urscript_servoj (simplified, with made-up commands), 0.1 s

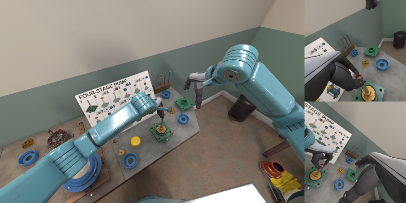R joints 47 50 -29 132 48 -103 50, 433 -250 333, 0 0 -100, 100 0 0, 96, tips 15 -12 123, 21 106 124, 4 106 125. L joints 51 -2 -63 82 23 -68 60, 479 -143 185, -9 -34 -94, -97 25 0, 9, tips 16 -29 125, 15 -61 126, 6 -44 65. Torso joints 407. Base. Camera 117 -16 665, 68 -14 -72, -20 -98 0
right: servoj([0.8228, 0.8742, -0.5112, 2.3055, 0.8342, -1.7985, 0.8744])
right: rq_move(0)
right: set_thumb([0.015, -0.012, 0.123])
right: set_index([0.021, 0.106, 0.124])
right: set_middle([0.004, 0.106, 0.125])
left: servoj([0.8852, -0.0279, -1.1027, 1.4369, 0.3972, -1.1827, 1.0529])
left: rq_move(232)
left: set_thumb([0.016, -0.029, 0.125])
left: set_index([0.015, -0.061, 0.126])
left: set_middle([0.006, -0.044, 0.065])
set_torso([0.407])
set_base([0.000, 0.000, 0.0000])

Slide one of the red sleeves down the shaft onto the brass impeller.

left: servoj([0.8836, -0.0285, -1.1056, 1.4365, 0.3899, -1.1815, 1.0537])
left: rq_move(255)
left: set_thumb([0.017, -0.036, 0.123])
left: set_index([0.016, -0.053, 0.124])
left: set_middle([0.006, -0.044, 0.064])
set_base([0.000, 0.000, -0.0002])
